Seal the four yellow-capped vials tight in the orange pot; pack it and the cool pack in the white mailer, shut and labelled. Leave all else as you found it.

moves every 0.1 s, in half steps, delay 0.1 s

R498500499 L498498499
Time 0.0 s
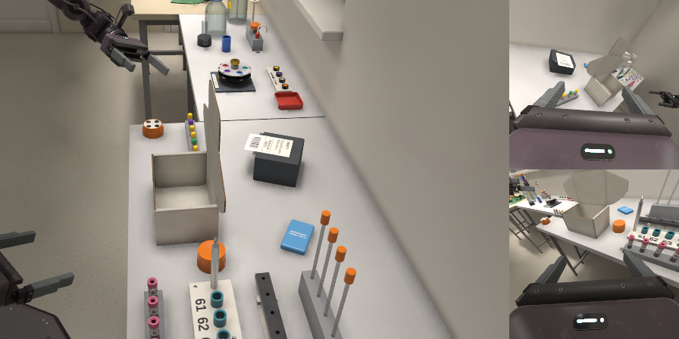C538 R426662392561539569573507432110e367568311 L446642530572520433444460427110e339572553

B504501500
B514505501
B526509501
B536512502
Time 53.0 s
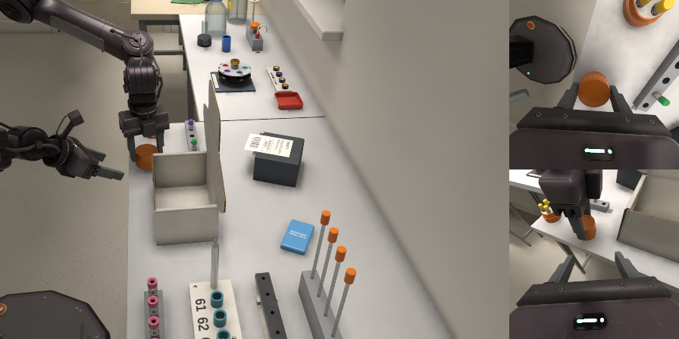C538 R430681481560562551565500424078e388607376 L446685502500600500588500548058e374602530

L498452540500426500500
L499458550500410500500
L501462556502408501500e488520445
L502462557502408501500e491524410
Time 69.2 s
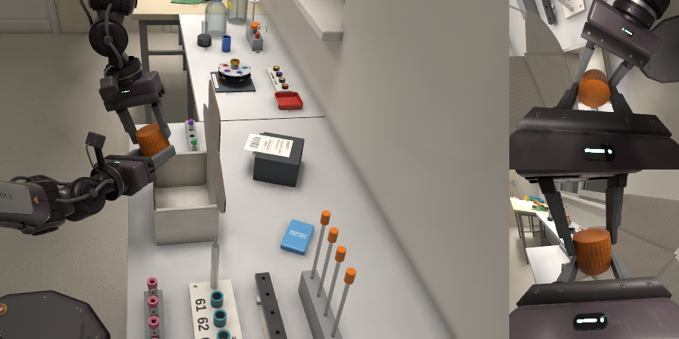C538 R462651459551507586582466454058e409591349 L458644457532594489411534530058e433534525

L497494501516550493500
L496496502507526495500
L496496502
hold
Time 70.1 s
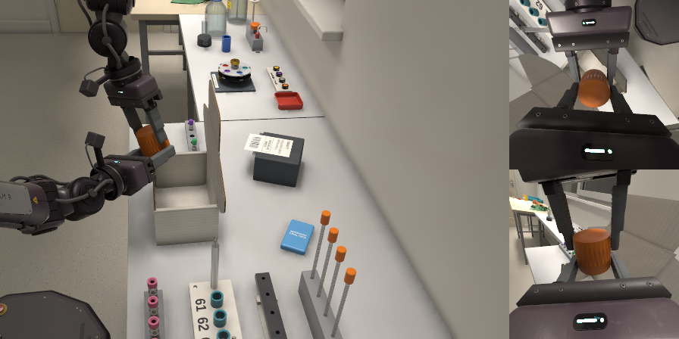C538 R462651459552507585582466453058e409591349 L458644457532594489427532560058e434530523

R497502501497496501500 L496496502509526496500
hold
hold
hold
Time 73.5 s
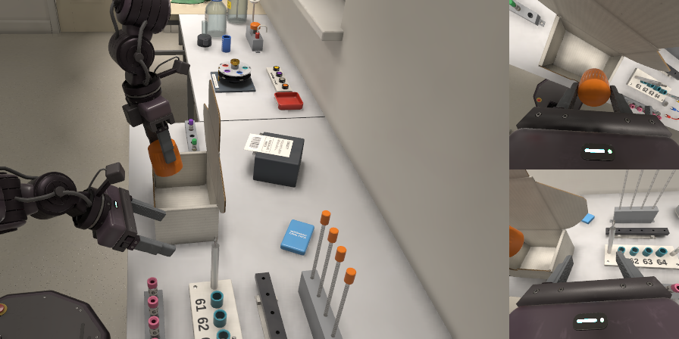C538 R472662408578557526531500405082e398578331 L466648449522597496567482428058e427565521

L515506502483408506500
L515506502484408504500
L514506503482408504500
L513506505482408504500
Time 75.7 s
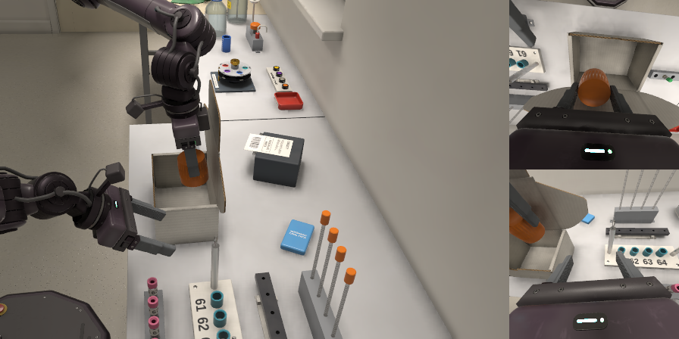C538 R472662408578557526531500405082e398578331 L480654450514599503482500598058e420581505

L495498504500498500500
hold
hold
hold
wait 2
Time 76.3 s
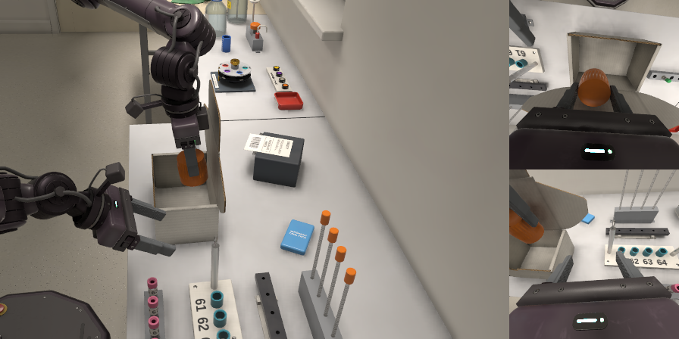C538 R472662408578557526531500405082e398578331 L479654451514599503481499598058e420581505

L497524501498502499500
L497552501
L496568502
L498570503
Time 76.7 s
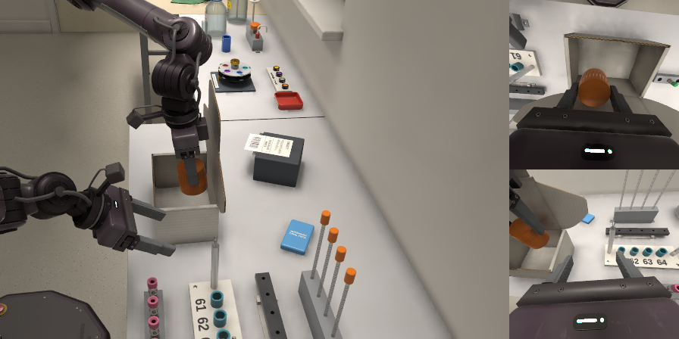C538 R472662408578557526531500405082e398578331 L479664451514599503482500598058e419583504

L497572501
L497570501
L498556503
L496542502
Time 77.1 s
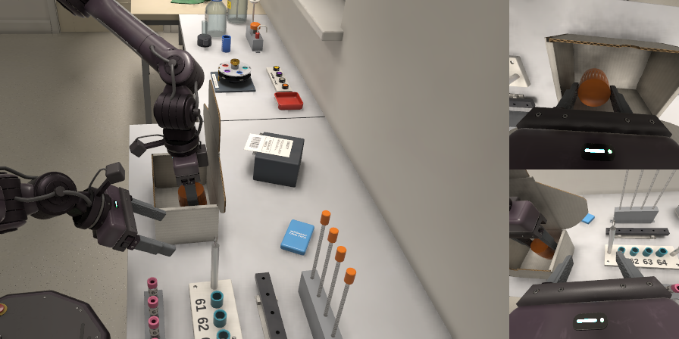C538 R472662408578557526531500405082e398578331 L479678451514599503482500598058e417584501

L497530501
L496522502
L497510501
hold
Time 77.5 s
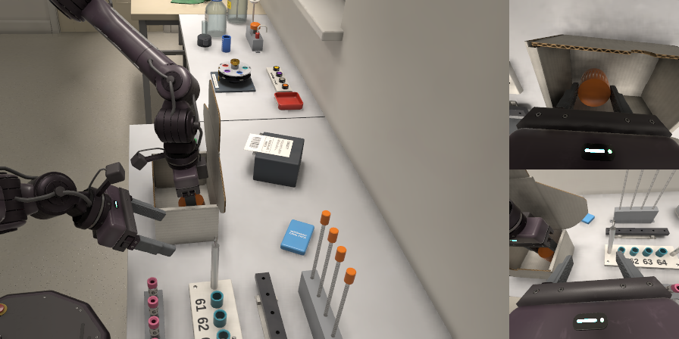C538 R472662408578557526531500405082e398578331 L479685451514599502482500598058e416585497

hold
hold
L498498503500500500510
L498498503500500500507
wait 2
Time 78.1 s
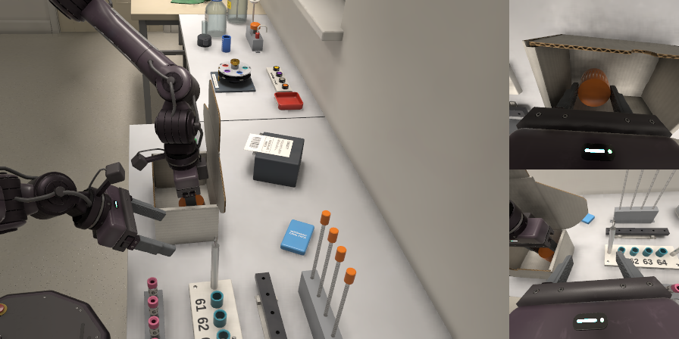C538 R472662408578557526531500405082e398578331 L480685451514599502482500598058e417585497

hold
hold
hold
hold
R467496493500500500496 L496466500e508492514
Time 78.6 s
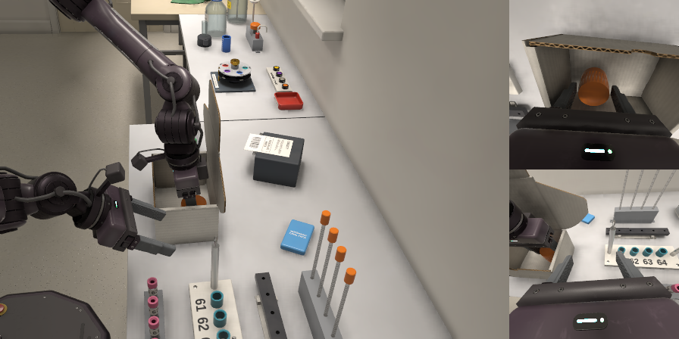C538 R472662408578557526531500405082e398578331 L480685451514599502482500598065e417585497

R436492482 L496432500
R416490478 L496414502
R411488475 L495414504500502500500
R422490479 L489426515503520495500
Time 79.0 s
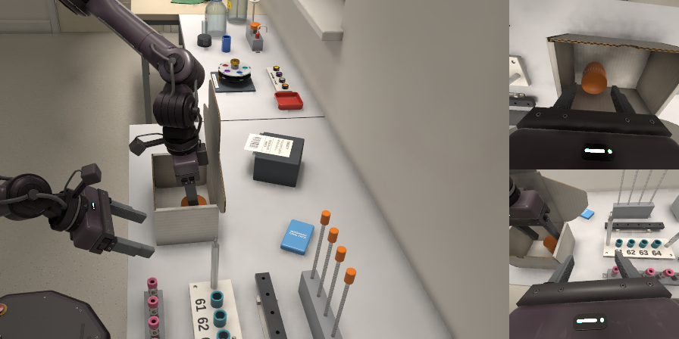C538 R458660404577558526532500405078e393573327 L479670451514599502482500598065e418584504

R440494484 L481442529508542491500
R468496491 L473458544514562487500
L467470550518576485500e492480587
R498498503 L463474553522582482500
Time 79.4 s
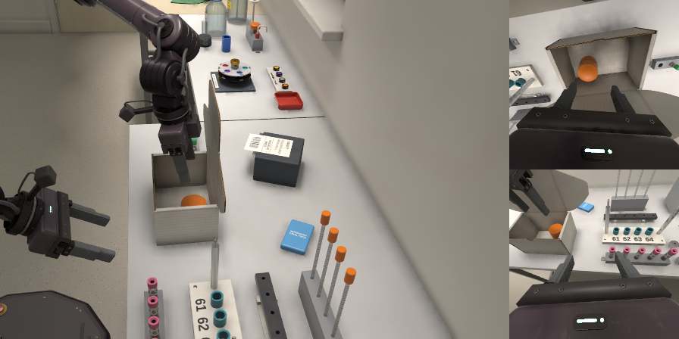C538 R448659401578557526531500405078e391572326 L475659457523597503518493598065e416582521

L464474555526582483500
R497498501 L463474553528578484500
L464472551530578483500
L466472552536576481500e490444570
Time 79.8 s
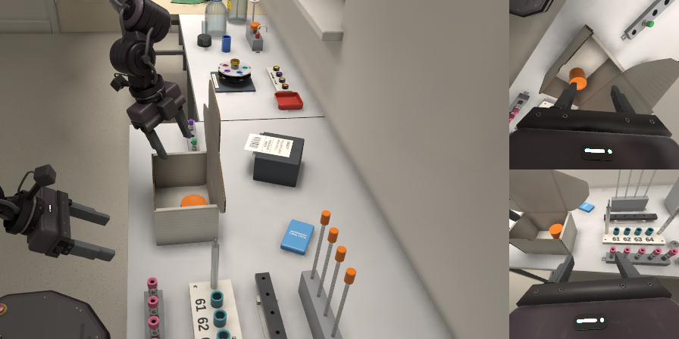C538 R448659401578557526531500405078e391572326 L467653469538592503568470566065e412573539

L469474554538576482500e491434564
L476474558541574484500e489432560
L484472560544572484500e488426553
L492472562547570483500e490418545
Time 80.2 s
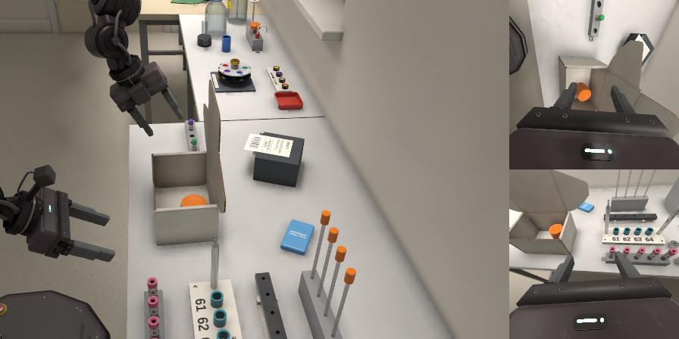C538 R448659401578557526531500405078e391572326 L462647481552585504585448507065e410558553

L497472563549568482500e496410535
L501472563552568481500
L503472564554564482500
Re498500499 L504476558547552486500e500432504
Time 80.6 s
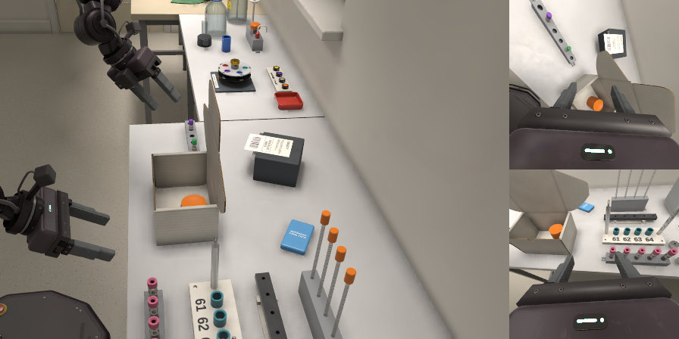C538 R448659401578557526531500405078e391572326 L462641495565576504565446446065e410538558

Re509500500 L504480546541542489500e478474518
Re512500502 L501484539538536490500e451510537
L500482544539538488500e435528541
L502480549545540486500e432528539
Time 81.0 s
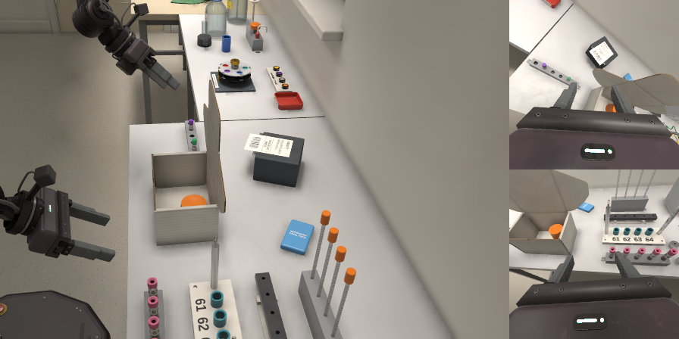C538 R448659401578557526531500405078e392571326 L463637505573568504538464415065e400537565

L502478549547540486500e441522531
L503480543545536486500e450516522
L503482536539530488500e456510516
L502488522525518493500e476506509
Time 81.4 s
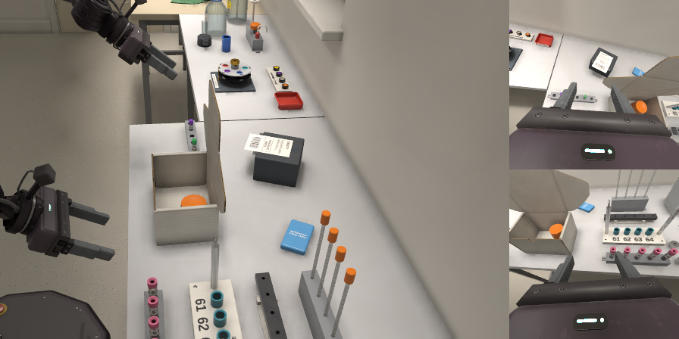C538 R448659401578557526531500405078e392572326 L463633514580560504513490401065e391540570

Le496502502
hold
hold
hold
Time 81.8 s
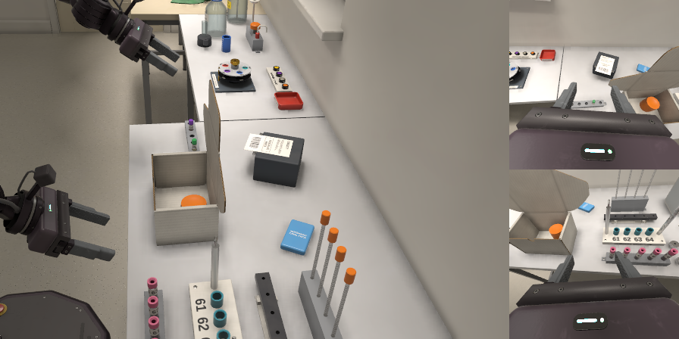C538 R448659401578557526531500405078e392572326 L464632517582557504505500400065e387540571

hold
L497500498
L498500496
hold
L498500499
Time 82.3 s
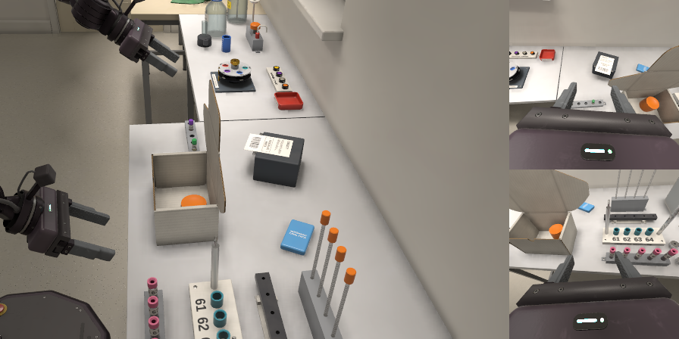C538 R448659401578557526531500405078e392572326 L464632516582558504505500400065e388540571

hold
hold
B503499500
B511498500
B522496500
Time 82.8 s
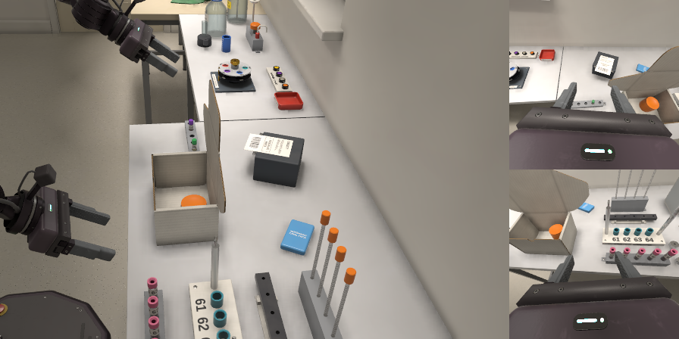C538 R449658401578557526531500405078e394572325 L465631516582557504505500400065e390540571

B533493500
B541491500
B545490500
B546490500
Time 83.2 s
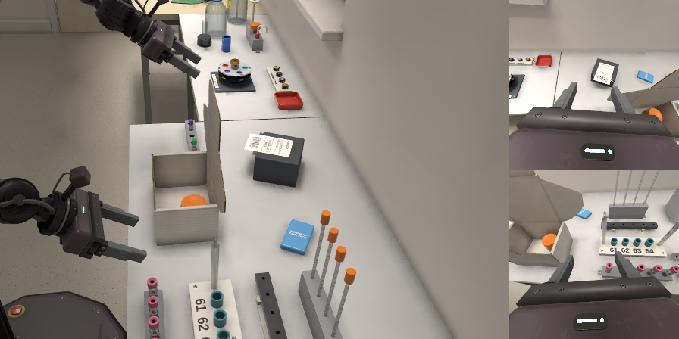C538 R467659401578557526531500405078e411572325 L483632516582558504505500400065e407540570

B543491501
B538492501
L488496500 B529494500
B519496500
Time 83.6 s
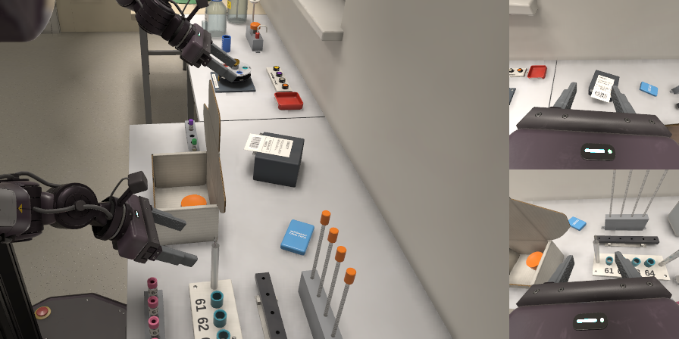C538 R485659400578558526531500405078e429572325 L501632516581558504505500400065e424540570

B508498500
hold
hold
hold
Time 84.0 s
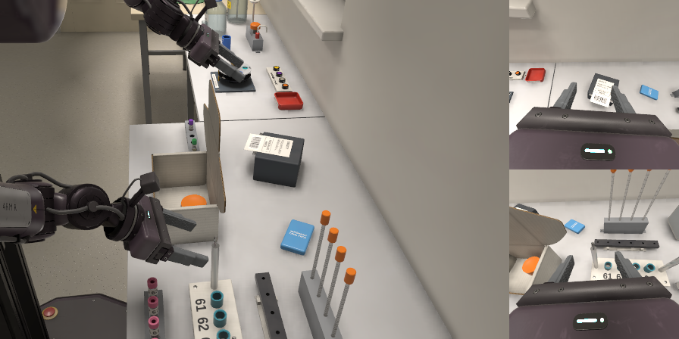C538 R486659400578557526532500405078e430572324 L502632515582557504505500400065e426540570

hold
hold
hold
hold
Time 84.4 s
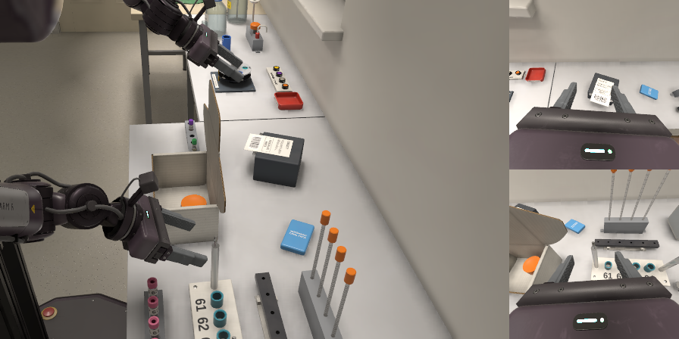C538 R487659400578557526532500405078e431572324 L502632515582558504505500400065e426540570

hold
hold
R530482496522514515500
R565466495542530531500
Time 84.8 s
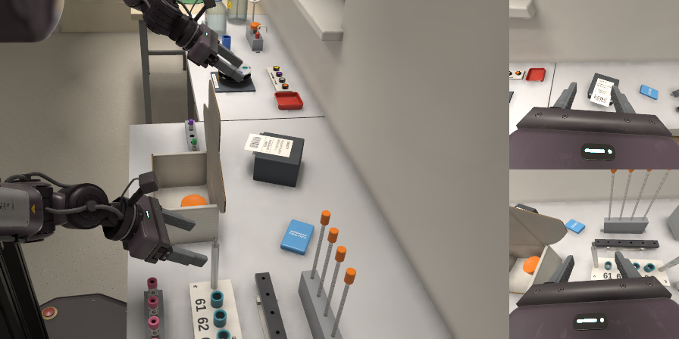C538 R489657400576559527527508404078e432569323 L502632515582557504505500400065e426540570

R583460499551540540500
R587462506553544544500e516456484
R588470520554548547500e513488498
R581484535552552550500
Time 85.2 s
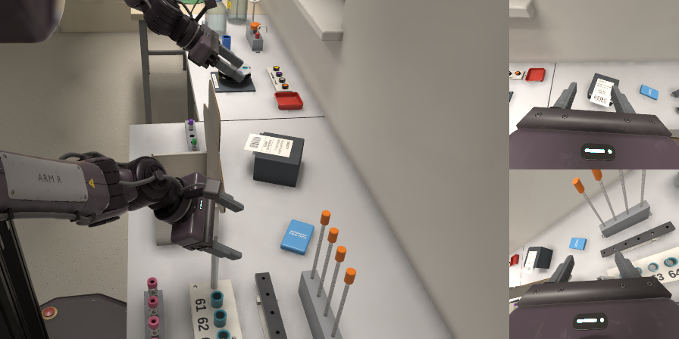C538 R506651401566569529493544410078e436561320 L503632515582558504505500400065e426540570

R583492547547556550500
R581502555545556551500
R571518561540558551500
R558538560538562551500
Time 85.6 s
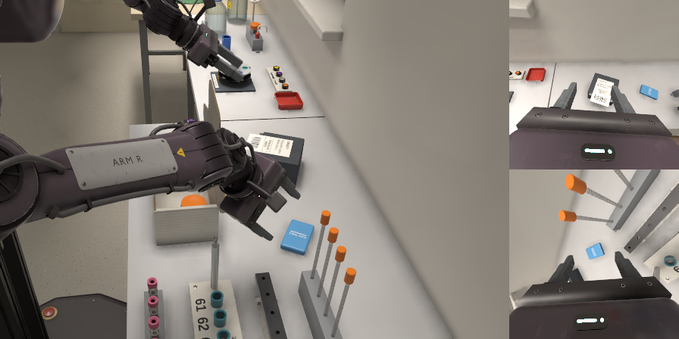C538 R526650412551580531442559444078e443572328 L502632515582558504505500400065e426540570

R537560560536564550500
R519578559531564550500
R511588557527566550500
R510588556522566550500
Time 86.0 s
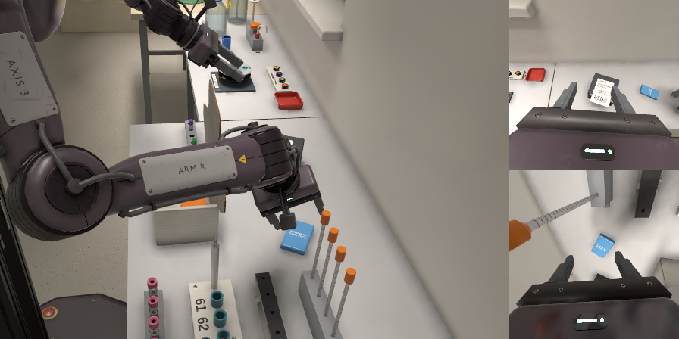C538 R534667427531589532405532503078e454592355 L502632515582558504505500400065e426540570

R506578550516558544500
R505564540512546535500
R502538522507528520500
hold
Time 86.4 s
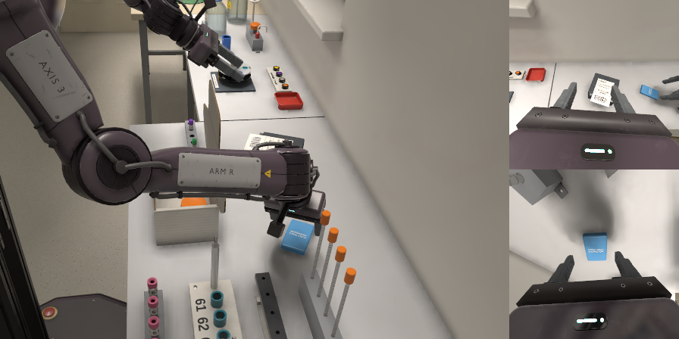C538 R536681436518593533407505537078e460596373 L503632516582558504505500400065e426540570

hold
hold
hold
hold
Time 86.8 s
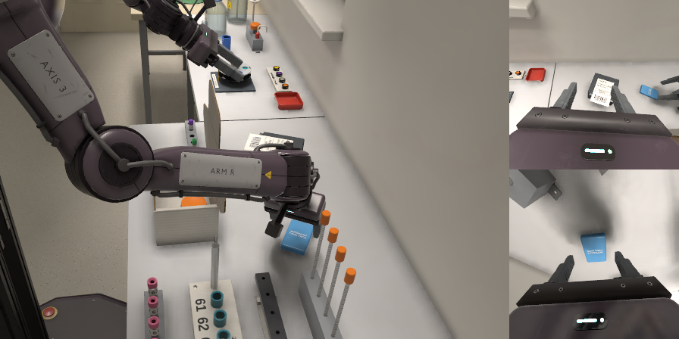C538 R536681435518593533408505538078e460596373 L502632515582558504505500400065e426540570

hold
R499498497
hold
hold
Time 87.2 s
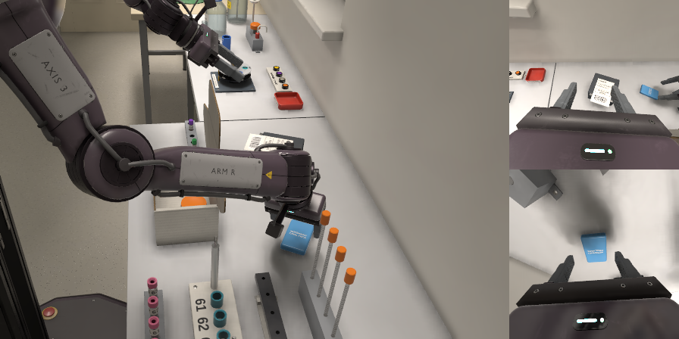C538 R536681435519593533408505538078e460596373 L502632516582558504505500400065e426540570

hold
hold
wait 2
R498524496
R498548496501498498500
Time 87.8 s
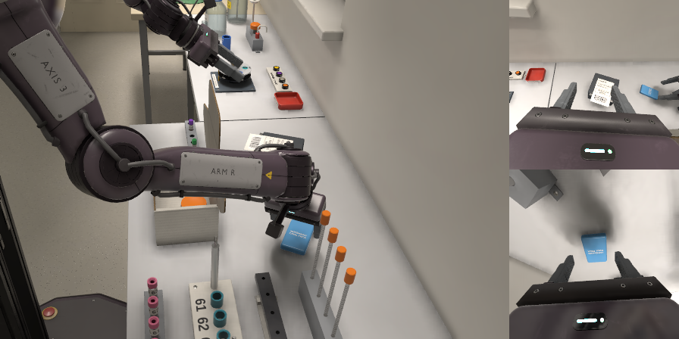C538 R536683435519593533408505538078e460596374 L502632516582558504505500400065e426540570

R498552496
R498542496
R497524498
hold
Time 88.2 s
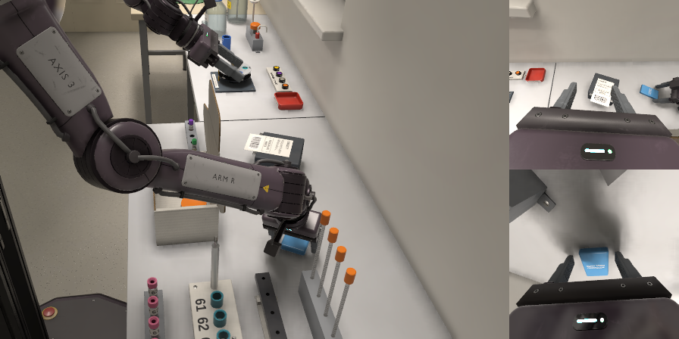C538 R536693435519593533407505537078e461596378 L503632516582558504505500400065e426540570

R498498499500500500500
R497498498500500500496
hold
hold
hold
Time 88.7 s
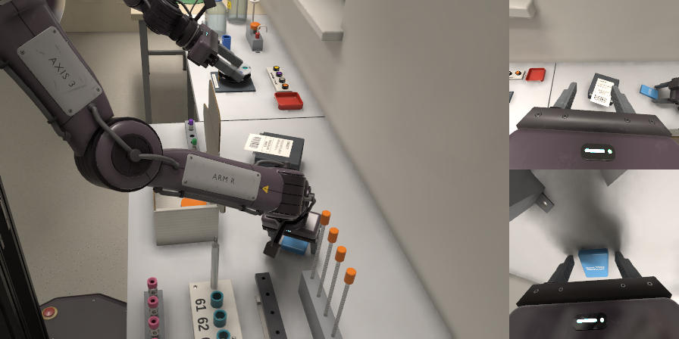C538 R536693435519593533407506537074e461596378 L502632516582558504505500400065e426540570

R498498499500500500496
hold
R497498498500500500496
hold
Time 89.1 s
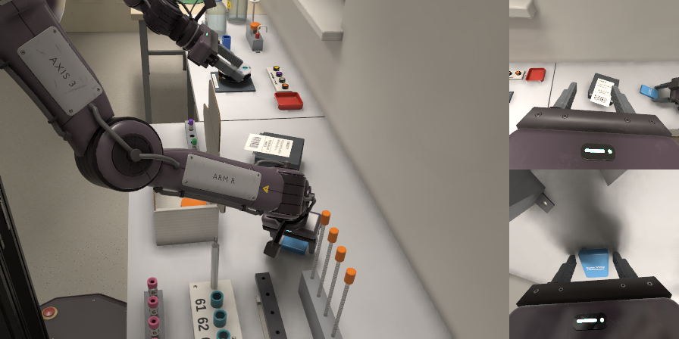C538 R536693435519593533407506537066e461596378 L502632516582558504505500400065e426540570

R499498497500500500496
hold
R498498499500500500496
hold
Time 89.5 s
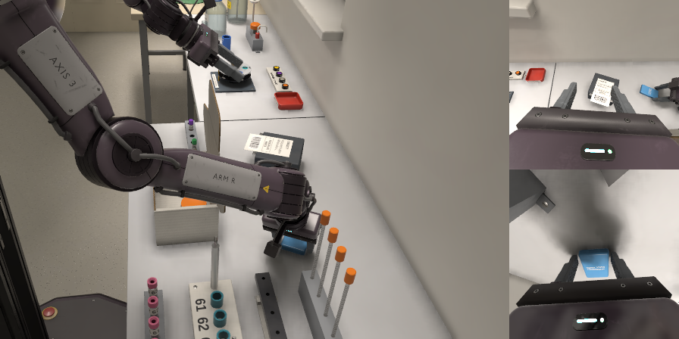C538 R536693435519593533407506537062e462596378 L502632516582558504505500400065e426540570

R497498498500500500496
hold
hold
R498498499500500500496
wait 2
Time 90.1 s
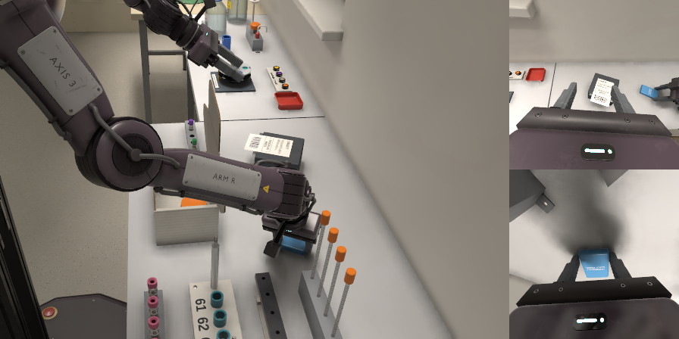C538 R536693435518593533407505537056e462596378 L502632516582558504505500400065e426540570

R496468495
R492436493
R486414485
R476404477
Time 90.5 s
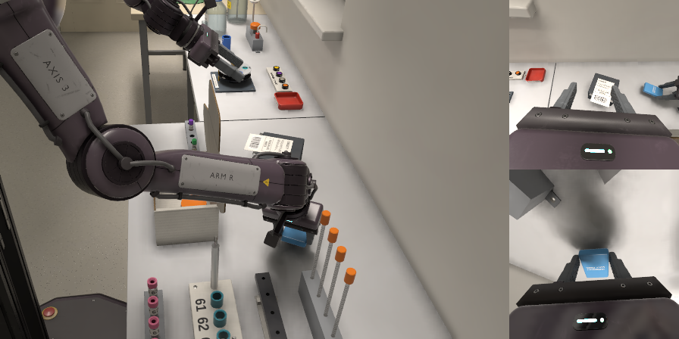C538 R535684434518593532407506537056e460597374 L503632516582558504505500400065e426540570

R472400473
R468402471
R459410463502500501500
R451420453
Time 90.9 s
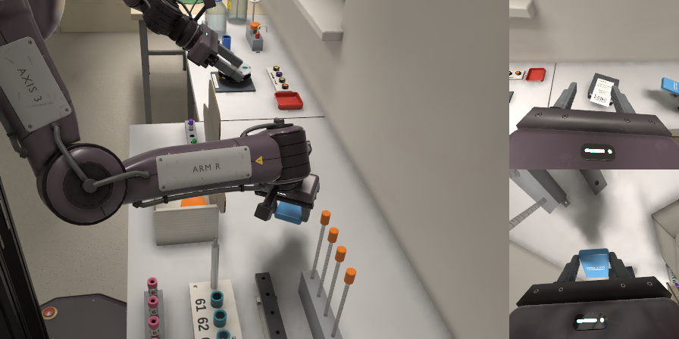C538 R527660427519593533407506537056e452596360 L502632516582558504505500400065e426540570

R441434446
R436444438e472468424
R431448435e477440402
R429450434e477418395
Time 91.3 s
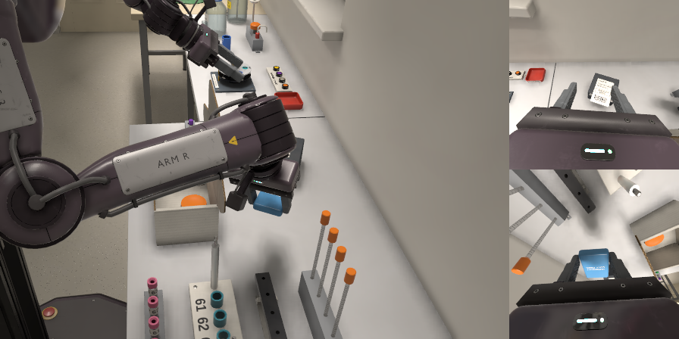C538 R516648416519593533407506537056e446592349 L502632516582558504505500400065e426540570

R429452434e466418407
R430452437
R440458448
R456468461
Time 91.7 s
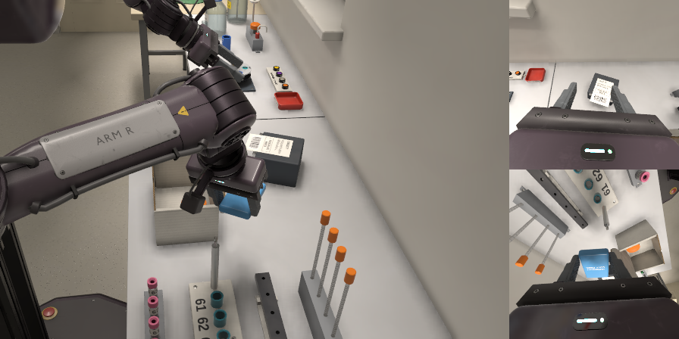C538 R501638402519592533407506537056e438575328 L502632515582558504505500400065e426541570

R475482479
hold
hold
hold
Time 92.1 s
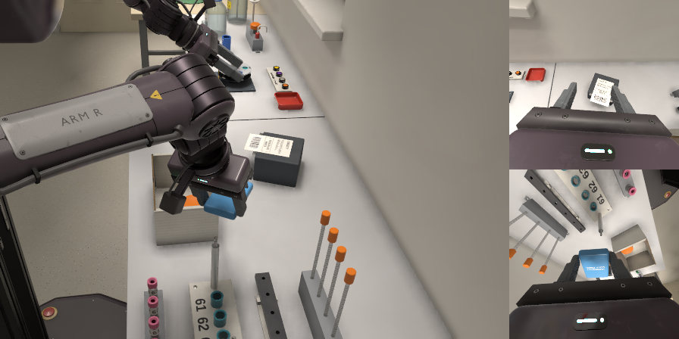C538 R497635398518593533407505537056e433565322 L502632515582558504505500400065e426540570

hold
hold
R494498499
hold
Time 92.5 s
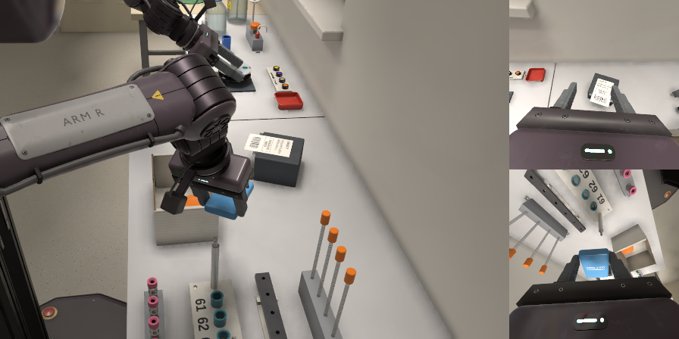C538 R497635398518593533407505537056e433565321 L502632515582558504505500400065e426540570

R496498500
hold
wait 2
B497502500
B489508500
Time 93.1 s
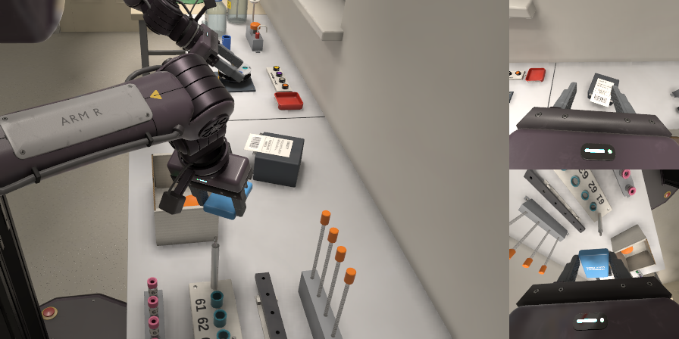C538 R497635398518593533407505537056e433565321 L502632515582558504505500400065e426540570

B478516500
B467524500
B459531500
B454535500
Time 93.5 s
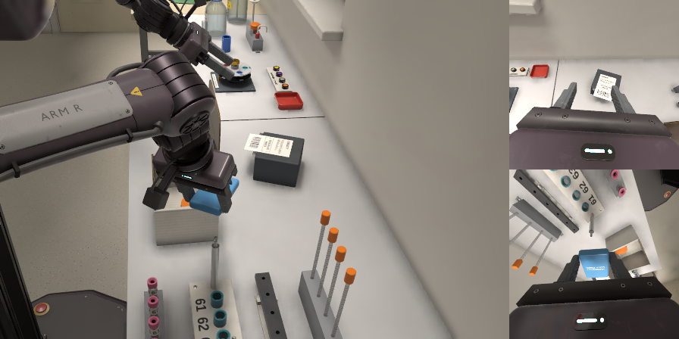C538 R485635404518592534407505537056e418565328 L491632521581558504505500400065e410540577

B453535500
B455533501
B460530500
B468524500
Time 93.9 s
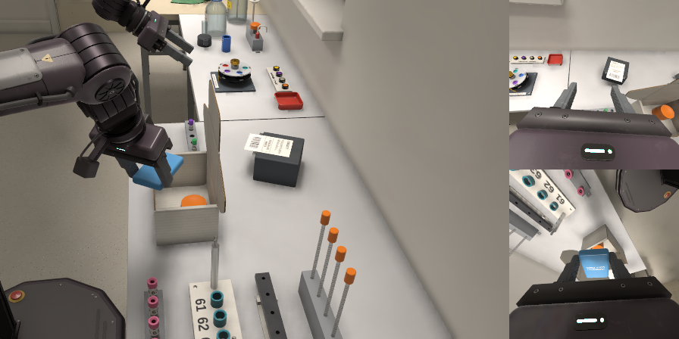C538 R463634415519593533407506537056e401565337 L469632532582557504505500400065e393540586

B477517500
B489508500
hold
hold
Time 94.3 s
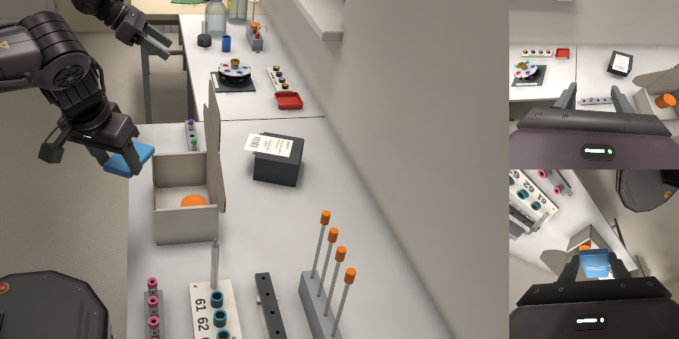C538 R451634421519593533407506537056e389565343 L457632538582557504505500400065e382540591

hold
hold
hold
hold
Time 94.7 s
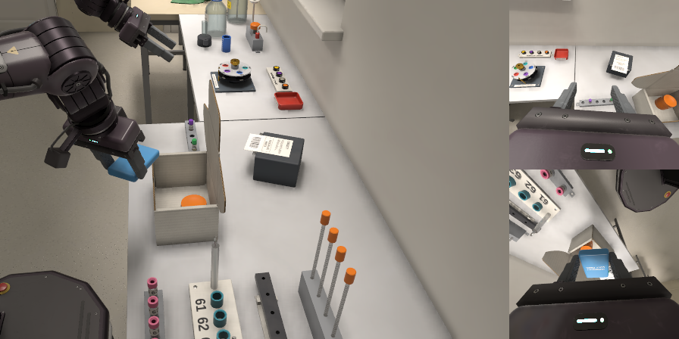C538 R453635420518593533407505537056e389565343 L459632537582558504505500400065e382540591

hold
hold
hold
R501502503499504502500
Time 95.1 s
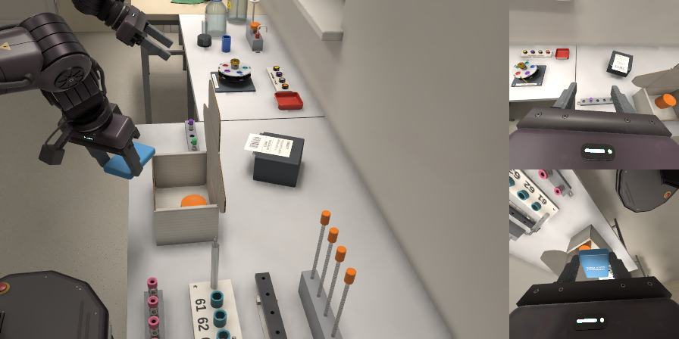C538 R452635420518593533407505537056e389565343 L458632537582558504505500400065e382540591

R507516527496520507500
R516530557493538512500e561574558
R523540580491550516500e591572579
R529544590488556516500e604558596
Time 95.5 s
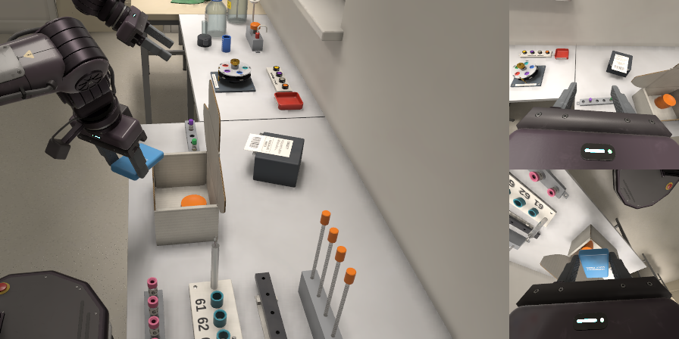C538 R455640428518595526416501555056e401578354 L458632537582558504505500400065e382541591

R530544593487560518500e609542608
R527542589487560518500e606522613
R525544590490560517500e602500616
R524542587490558517500e591484616
